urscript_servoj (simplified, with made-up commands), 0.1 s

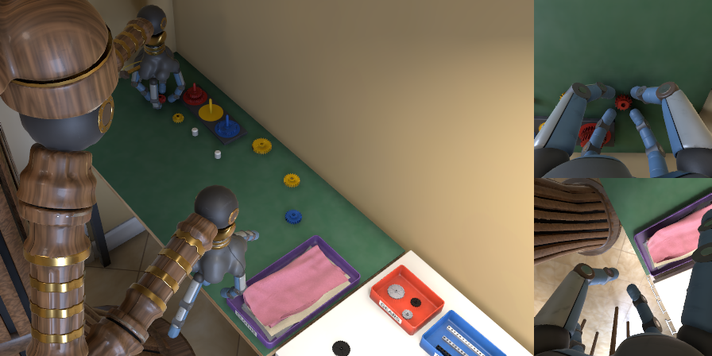R joints -53 -37 27 135 19 -99 91, 299 -213 974, -1 5 -100, 54 -84 -5, 28, tips 0 -24 179, 146 0 157, 0 24 179, -146 0 158. L joints 69 6 -26 80 3 -85 -71, 426 592 799, 0 0 -100, -88 47 0, 46, tips 0 33 179, 33 0 179, 0 -33 179, -33 0 178. Torso joints 623. Base. Camera 21 -1018 2297, 29 59 -75, 91 -41 3
right: servoj([-0.9256, -0.6510, 0.4790, 2.3514, 0.3348, -1.7323, 1.5947])
right: rq_move(218)
right: set_thumb([0.000, -0.024, 0.179])
right: set_index([0.146, 0.000, 0.157])
right: set_middle([0.000, 0.024, 0.179])
right: set_ring([-0.146, 0.000, 0.158])
left: servoj([1.2032, 0.1050, -0.4606, 1.3885, 0.0470, -1.4828, -1.2439])
left: rq_move(195)
left: set_thumb([0.000, 0.033, 0.179])
left: set_index([0.033, 0.000, 0.179])
left: set_middle([0.000, -0.033, 0.179])
left: set_ring([-0.033, 0.000, 0.178])
set_torso([0.623])
set_base([0.000, 0.000, 0.0000])

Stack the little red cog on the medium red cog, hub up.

right: set_index([0.146, 0.000, 0.158])
right: set_ring([-0.146, 0.000, 0.157])
left: rq_move(210)
left: set_thumb([0.000, 0.027, 0.179])
left: set_index([0.028, 0.000, 0.179])
left: set_middle([0.000, -0.027, 0.179])
left: set_ring([-0.029, 0.000, 0.179])
set_base([0.000, 0.000, 0.0002])
